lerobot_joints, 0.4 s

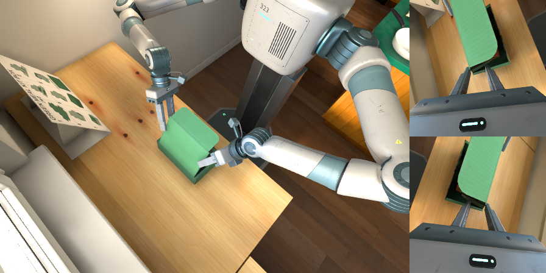R joints 55 47 -66 128 60 -73 -28, 529 -113 149, 27 41 -87, 93 13 35, 44. L joints 99 43 -122 126 60 -40 -9, 533 102 150, 25 -42 -87, -92 18 -35, 45. Torso joints 775. Base. Camera 832 271 983, -39 -26 -88, -68 73 9
{"right_j1.pos": 54.9, "right_j2.pos": 46.6, "right_j3.pos": -66.3, "right_j4.pos": 128.0, "right_j5.pos": 60.5, "right_j6.pos": -73.3, "right_j7.pos": -27.5, "right_grip.pos": 34, "left_j1.pos": 98.6, "left_j2.pos": 42.7, "left_j3.pos": -121.9, "left_j4.pos": 126.3, "left_j5.pos": 60.4, "left_j6.pos": -39.8, "left_j7.pos": -9.4, "left_grip.pos": 35, "t1.pos": 775.1, "forward.pos": 0.0, "left.pos": 0.0, "turn_left.pos": 0.0}

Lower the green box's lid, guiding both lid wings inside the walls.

{"right_j1.pos": 43.4, "right_j2.pos": 49.4, "right_j3.pos": -69.1, "right_j4.pos": 136.9, "right_j5.pos": 29.8, "right_j6.pos": -67.9, "right_j7.pos": -23.7, "right_grip.pos": 32, "left_j1.pos": 80.9, "left_j2.pos": 47.0, "left_j3.pos": -115.2, "left_j4.pos": 135.2, "left_j5.pos": 20.0, "left_j6.pos": -53.3, "left_j7.pos": 4.9, "left_grip.pos": 32, "t1.pos": 775.6, "forward.pos": -0.1, "left.pos": 0.0, "turn_left.pos": 0.0}
